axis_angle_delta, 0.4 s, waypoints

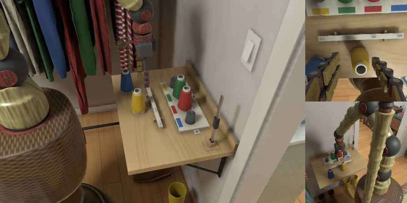R 494 67 167, 2 0 -100, -15 -99 0, 62. Base. Camera 221 -722 786, 27 69 -67, 93 -37 0

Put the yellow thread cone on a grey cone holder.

position: -3.5 0.0 -1.8; rotation: -0.23 0.91 -0.34 0.5
base: 0.1 0.0 0.0
